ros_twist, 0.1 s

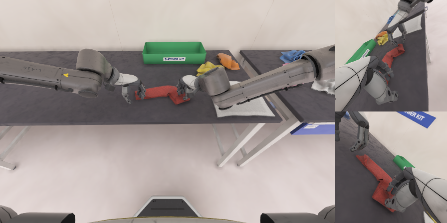R 618 -77 53, 19 10 -98, 86 45 22, 21, tips 15 32 134, 25 69 136, 7 69 136, -12 69 132. L 569 150 73, 0 0 -100, -67 74 0, 40, tips 14 -23 134, 25 -79 135, 6 -79 135, -11 -79 132. Base. Head 0 49. Camera 133 0 481, 66 0 -75, 0 -100 0

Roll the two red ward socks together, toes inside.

right_twist: {linear: {x: 0.001, y: 0.001, z: -0.066}, angular: {x: -0.01, y: -0.03, z: -0.04}}
right_gripper: {position: 0.021}
right_thumb: {thumb_x: 0.000, thumb_y: 0.000, thumb_z: 0.000}
right_index: {index_x: 0.000, index_y: 0.000, index_z: 0.000}
right_middle: {middle_x: 0.000, middle_y: 0.000, middle_z: 0.000}
right_ring: {ring_x: 0.000, ring_y: 0.000, ring_z: 0.000}
left_twist: {linear: {x: 0.000, y: 0.000, z: 0.000}, angular: {x: 0.00, y: 0.00, z: 0.00}}
left_gripper: {position: 0.040}
left_thumb: {thumb_x: 0.000, thumb_y: 0.000, thumb_z: 0.000}
left_index: {index_x: 0.000, index_y: 0.000, index_z: 0.000}
left_middle: {middle_x: 0.000, middle_y: 0.000, middle_z: 0.000}
left_ring: {ring_x: 0.000, ring_y: 0.000, ring_z: 0.000}
cmd_vel: {linear: {x: 0.000, y: 0.000}, angular: {z: 0.00}}
head: {pan: 0.00, tilt: 0.00}
